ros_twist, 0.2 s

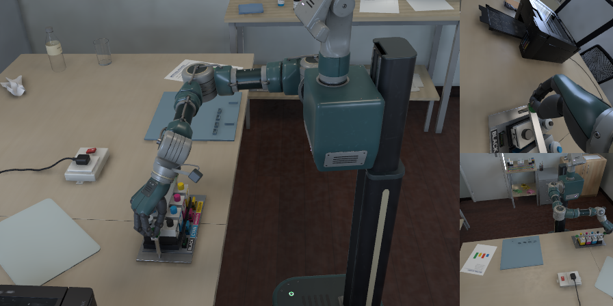R 523 175 864, 0 2 -100, 75 66 1, 0, tips 24 50 119, 22 57 125, 6 60 126, -10 43 56, -22 42 51. Base. Camera 314 1150 1768, 1 -82 -57, -100 3 -5

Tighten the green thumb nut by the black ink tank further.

twist: {linear: {x: 0.000, y: 0.000, z: 0.000}, angular: {x: 0.00, y: 0.00, z: 0.00}}
gripper: {position: 0.000}
thumb: {thumb_x: -0.011, thumb_y: -0.080, thumb_z: 0.031}
index: {index_x: 0.007, index_y: 0.057, index_z: 0.014}
middle: {middle_x: 0.003, middle_y: 0.061, middle_z: 0.023}
ring: {ring_x: 0.001, ring_y: -0.004, ring_z: 0.010}
little: {little_x: -0.002, little_y: 0.000, little_z: 0.005}
cmd_vel: {linear: {x: 0.000, y: 0.000}, angular: {z: 0.00}}
